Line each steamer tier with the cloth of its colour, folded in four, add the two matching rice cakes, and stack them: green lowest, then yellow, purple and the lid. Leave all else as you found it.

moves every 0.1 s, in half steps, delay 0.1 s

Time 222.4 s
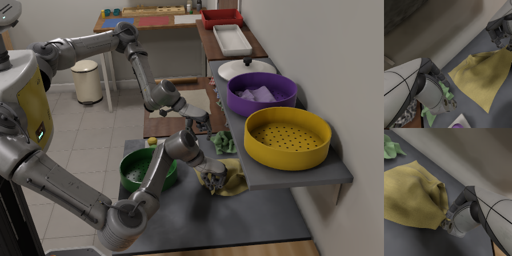C532 R516720498500600500600500508000t517543632i518559634m507548567r489546560e455677415 L506705555517599497403517516021t514475634i516423636m507453580r489457571e426627629

R483498445500508500500t500508497
R484498447500508500500t500508497
R486500448499508501500t500508497
R487498447499508501500t500508497
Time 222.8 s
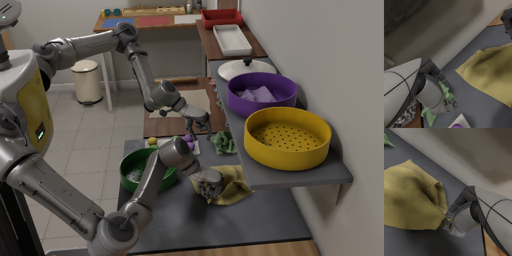C532 R513720486500600500600500502000t517543632i518559634m507548567r489546560e451677405 L506705555517599497403517516021t514475634i516423636m507453580r489457571e426627629

R486498448500508500500t500508497
R487498450500508500500t500508497
R489500461t500508497
R494498481t500508497
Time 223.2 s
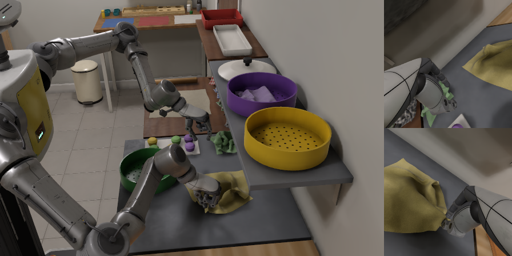C532 R510720476500600500600500497000t517543632i518559634m507548567r489546560e446678397 L506705555517599497403517516021t514475634i516423636m507453580r489457571e426627629

Rt500508497e506492497
Rt500508497
Rt500508497
Rt500508497
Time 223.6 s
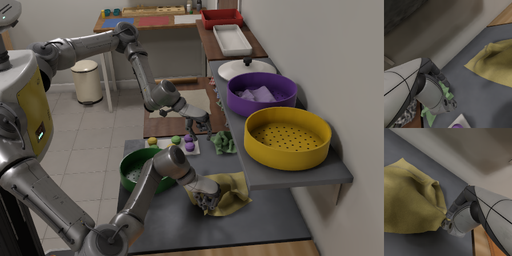C532 R510720475500600500600500496000t517542632i518559634m507548567r489546560e446677395 L506705555517599497403517516021t514475634i516423636m507453580r489457571e426627629

Rt500508497
Rt500508497
R499498501t500508497
Rt500508497
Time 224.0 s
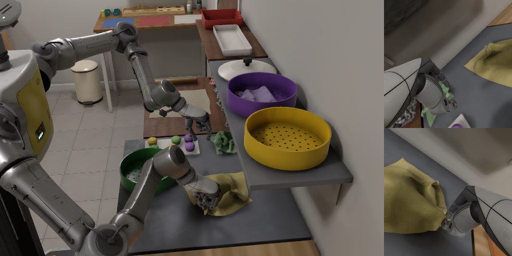C532 R510720475500600500600500496000t517542632i518559634m507548567r489546560e446677395 L506705555517599497403517516021t514475634i516423636m507453580r489457571e426627629

R499498501t500508497
Rt500508497
Rt500508497
Rt500508497
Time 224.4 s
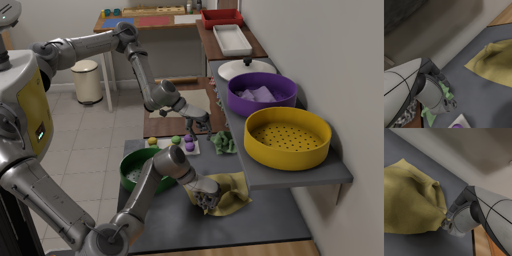C532 R510720475500600500600500496000t517542632i518559634m507548567r489546560e446677395 L506705555517599497403517516021t514475634i516423636m507453580r489457571e426627629

R500500497t500508497 L497498494
R506500489500496500500t500508497 L496500466500494503500
R512500481500490500500t500508497 L496502433501488507500
R517500474501488499500t500508497 L497502413501486510500e567512437
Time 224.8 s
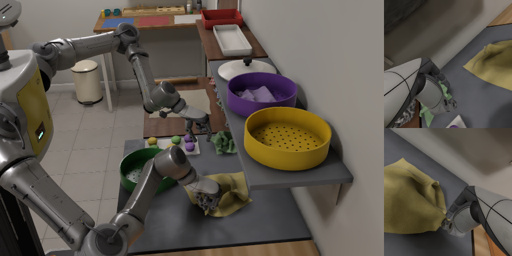C532 R511720474500600500600500498000t517542632i518559634m507548567r489546560e446676395 L506706551516599497402516513021t514475634i516423636m507453580r489457571e427628628

R518500473501488499500t500508497 L497502413501486510500e567508431
R517500474500488500500t500508497 L496502418502486509500e562510431
R517498477500488500500t500508497 L494502419502486509500e557512429
R517498477500488500500t500508497 L496500418500486508500e556508422
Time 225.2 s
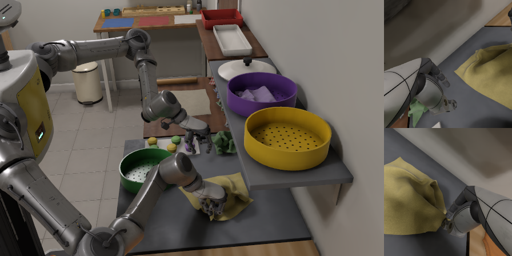C532 R515721469500600500600500507000t517542632i518559634m507548567r489546560e445673390 L505707533509600499400509503021t514475634i516423636m507453580r489457571e440630615

R517498477500488500500t500508497 L496502418500486508500
R517498477501488499500t500508497 L496502418501486510500
R515498478501488499500t500508497 L495504423501486510500
R509500486t500508497 L495500450
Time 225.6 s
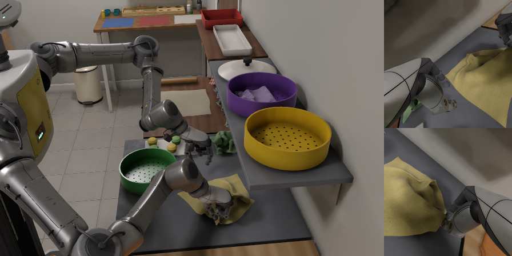C532 R519721464500600500599500516000t517542632i518559634m507548567r489546560e445670385 L505708516501600500400501493021t514475634i516423636m507453580r489457571e451632599

R503498494t500508497 L497498481
Rt500508497
R497496503t500508497
Rt500508497
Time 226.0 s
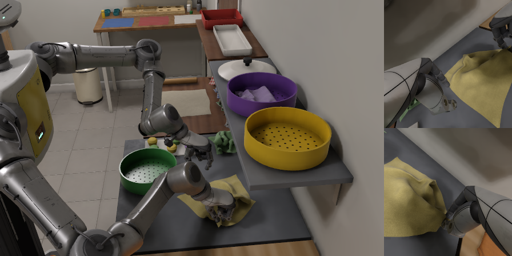C532 R520721463500600500598500518000t517542632i518559634m507548567r489546560e444669384 L504708512500600500400500490021t514475634i516423636m507453580r489457571e454634593

Rt500508497
Rt500508497
Rt500508497 L498498504
Rt500508497
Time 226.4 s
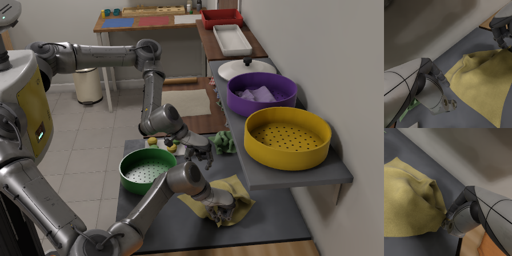C532 R520721462500600500598500518000t517542632i518559634m507548567r489546560e444669384 L504708512500600500400500490021t514475634i516423636m507453580r489457571e454634593

Rt500508497
Rt500508497
Rt500508497
R499498501500492500500t500508497 L490508492500494500500
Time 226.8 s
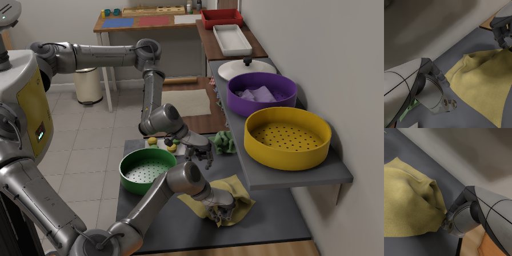C532 R520721463500600500598500518000t517542632i518559634m507548567r489546560e444669384 L504708512500600500400500491021t514475634i516423636m507453580r489457571e454634593

R497498500500480500500t500508497 L477524478500484500500e512522465
R499498499500472500500t500508497 L468534467500476500500
R499498499500468500500t500508497 L466534466500474500500
R499498499500468500500t500508497 L470534470500474500500
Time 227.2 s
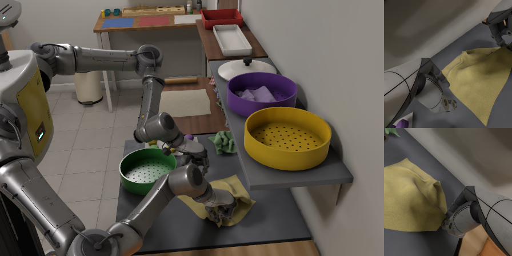C532 R520721463500600500595500533000t517543632i518559634m507548567r489546560e444667382 L500713507500600500402500478021t514475634i516423636m507453580r489457571e455638588

R497498500500468500500t500508497 L474532475500474500500
R497496500500470500500t500508497 L478528479500478500500
R499496501501472499500t500508497 L480526481500482500500
R497498503500472500500t500508497 L482524484501486499500
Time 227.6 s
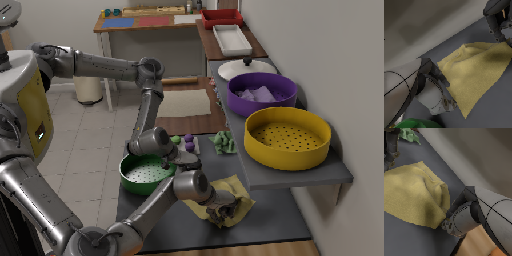C532 R520721462500600500585500553000t517543632i518559634m507548567r489546560e445662379 L495720502500600500408500462021t514475634i516423636m507453580r489457571e456646579

R499498501500474500500t500508497 L486522488501486499500e500522470
R499496501500480500500t500508497 L492520494500488500500e500514479
Rt500508497 L496520498
Rt500508497 L497518500
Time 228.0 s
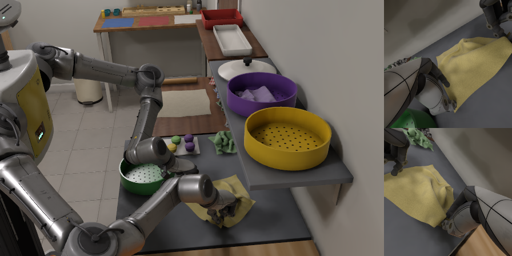C532 R520721462500600500575500566000t517543632i518559634m507548567r489546560e446657378 L493725500500600500412500453021t514475634i516423636m507453580r489457571e456651573

Rt500508497 L497512500
Rt500508497 L499506501
Rt500508497 L499506501
Rt500508497
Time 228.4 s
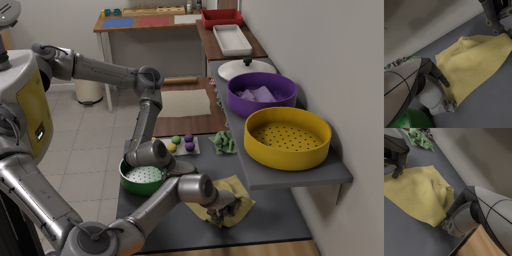C532 R520721462500600500575500566000t517543632i518559634m507548567r489546560e446657377 L493727499501600500412501453021t514475634i516424636m507453580r489457571e456653572

Rt500508497
Rt500508497
Rt500508497 Li501499500
Rt500508497
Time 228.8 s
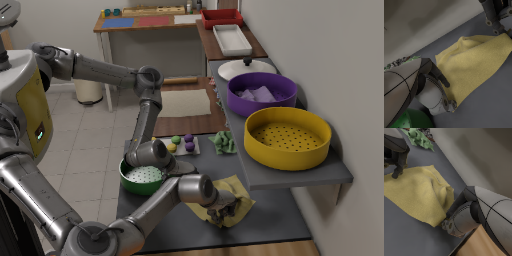C532 R520721462500600500575500566000t517543632i518559634m507548567r489546560e446657378 L493727499500600500412500453021t514476634i516424636m507453580r489457571e456653572

Rt500508497
Rt500508497 Lt500499500i500499500
Rt500508497
R498498504t500508497
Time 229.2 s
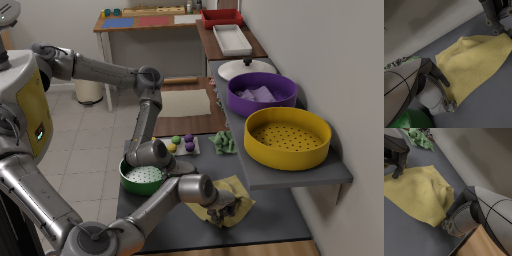C532 R520721462500600500575500566000t517543632i518559634m507548567r489546560e446657378 L493727499500600500412500453021t514476634i517423635m507453580r489457571e456653572

Rt500508497
Rt500508497
Rt500508497
Rt500508497 Lt501498500i500501500
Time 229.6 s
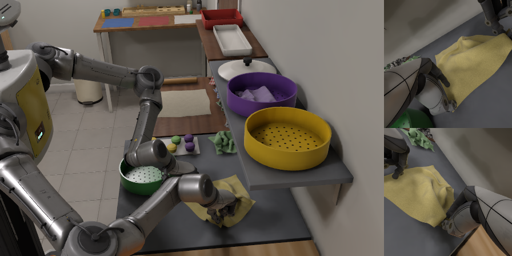C532 R520721462500600500575500566000t517543632i518559634m507548567r489546560e446657378 L493727499500600500412500453021t514475634i516423635m507453580r489457571e456653572

Rt500508497 Lt500497500i500502500
Rt500508497 Lt501492499i501507499m500500498r500500498
Rt500508497 Lt501489498i501510498m500500496r500500497
Rt500508497 Lt501490498i501509498r500500497
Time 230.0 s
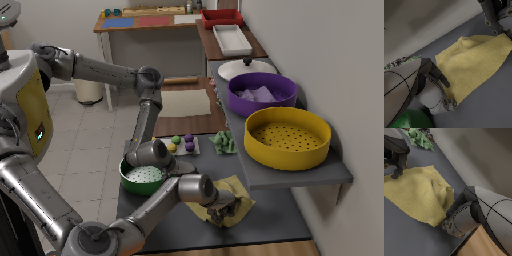C532 R520721462500600500575500566000t517543632i518559634m507548567r489546560e446657378 L493727499500600500412500453015t515472634i517427635m507453579r489457570e456653572

Rt500508497 Lt500493499i500506499m500500497r500500497
Rt500508497 Lt500496499m500500497r500500497
Rt500508497 Lt499497500i500503500m500500497r500500497
Rt500508497 Lt499497500i500503500m500500497r500500497
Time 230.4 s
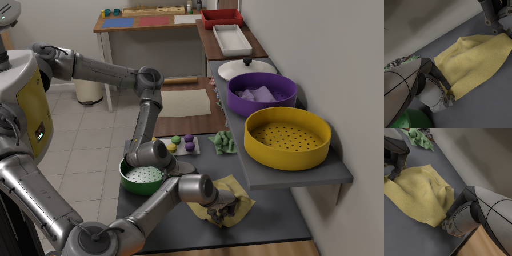C532 R520721462500600500575500566000t517543632i518559634m507548567r489546560e446657378 L493727499500600500412500453003t516463632i517434633m507453575r489457567e456653572

Rt500508497 Lt499497500i500503500m500500497r500499497
Rt500508497 Lt499497499i500503499m500500497r500499497
Rt500508497 Lt499496499i500504499m500500497r500499497
Rt500508497 Lt499497500m500499497r500499498
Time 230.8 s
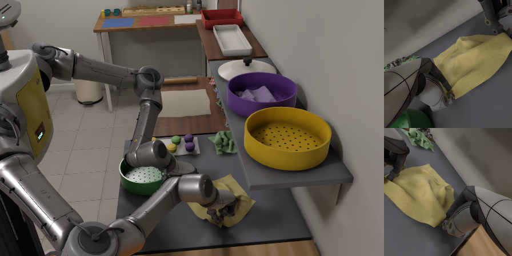C532 R520721462500600500575500566000t517543632i518559634m507548567r489546560e446657378 L493727499500600500412500453000t517460632i517438633m507453571r489456563e456653572

Rt500508497 Lt499498500r500499498
Rt500508497 Lt499498500m500499498r500499499
Rt500508497 Lt499498500i500502500r500498499
Rt500508497 Lt499498500
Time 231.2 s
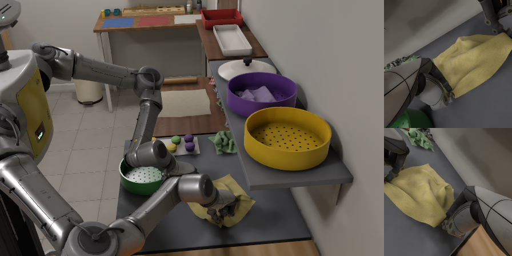C532 R520721462500600500575500566000t517543632i518559634m507548567r489546560e446657378 L493727499500600500412500453000t517458632i518440633m507452568r489454561e456653572

Rt500508497 Lt499498500
Rt500508497 Lt499497499i500503499
Rt500508497 Lt500497499
Rt500508497 Lt500497499
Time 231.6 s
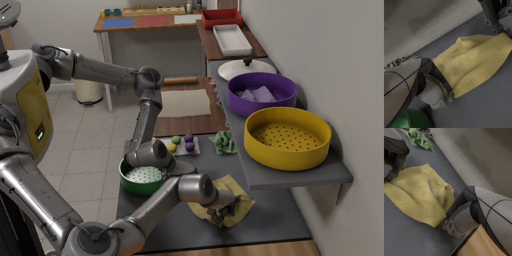C532 R520721462500600500575500566000t517543632i518559634m507548567r489546560e446657378 L493727499500600500412500453000t517458632i518440633m507452567r489453560e456653572

Rt500508497 Lt500497499
Rt500508497 Lt500497499
Rt500508497 Lt500495499i501505499
Rt500508497 L497498503t500493498i501507498
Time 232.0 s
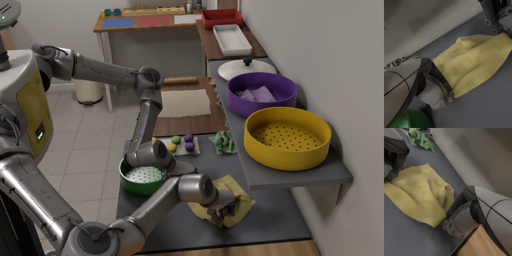C532 R520721462500600500575500566000t517543632i518559634m507548567r489546560e446657378 L493727499500600500412500453000t517458632i518440633m507452567r489453560e456653572

R497496500t500508497 L497492503t500493498
R496494498t500508497 L499486501t500492498i501508498
R494492500t500508497 L497480500t500493498
R493490498t500508497 L496476498t500492497i501508497
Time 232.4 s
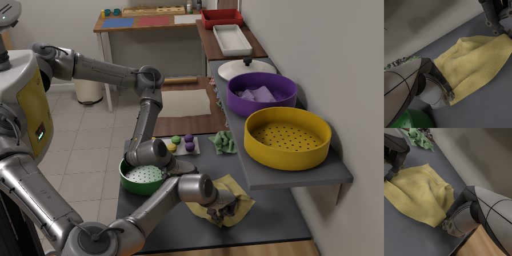C532 R520721462500600500575500566000t517543632i518559634m507548567r489546560e446656377 L493725499500600500412500453000t517457633i518441634m507452567r489453560e456653572

R493488495t500508497 L493472495t500491497i501509497
R493484493t500508497 L489468491t501490497
R492484494t500508497 L488466489t500490497e509480492
R494488497t500508497e504484496 L490476492t501490497
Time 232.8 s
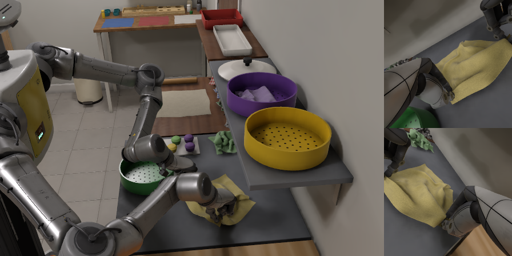C532 R519718461500600500575500566000t517543632i518559634m507548567r489546560e445655376 L492720498500600500412500453000t517457633i518441634m507452567r489453560e456650572

Rt500508497e506490500 Lt501490496i502510496
Rt500508497 Lt501490496
Rt500508497 Lt501490496
Rt500508497 Lt501490496
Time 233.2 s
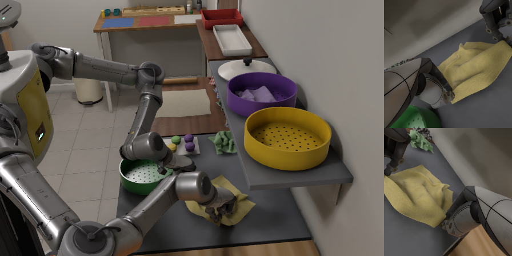C532 R519718460500600500575500566000t517543632i518559634m507548567r489546560e445653375 L491718497500600500412500453000t517457633i518441634m507452567r489453560e457648572

Rt500508497 Lt500490496
R496496501t500508497 L496496501t500490497
R494484497504498496500t500508497 L490484498503498494500t500490497
R493472493506496492500t500508497 L488472495506494492500t500490497
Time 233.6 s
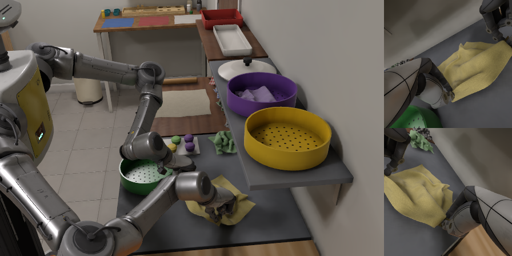C532 R519717460500600500575500566000t517543632i518559634m507548567r489546560e445653375 L491717497500600500412500453000t517457633i518441634m507452567r489453560e457648572

R491462490508494490500t500508497 L483464491508492490500t500490496
R491458490508494490500t500508497 L482460492508492490500t500490496e513468469
R491456490508494490500t500508497 L483456493509492489500t500490496e517448465
R492452491508496490500t500508497 L485452492509492489500t500490496e517440463
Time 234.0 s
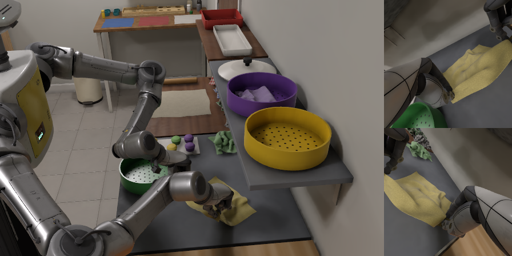C532 R518709458507600506572491569000t517543632i518559634m507548567r489546560e442651370 L488710496508600506415509449000t517457633i518441634m507452567r489453560e459645567

R490450492508496490500t500508497 L485450492508494490500t500490496e518426460
R489444494509496489500t500508498 L485444489508496490500t500490496e516410456
R488438492509496489500t500508498 L485436489509496492500t500490497e511402452
R489432491508498490500t500508497e489478488 L484430488509496492500t500490497e504398448
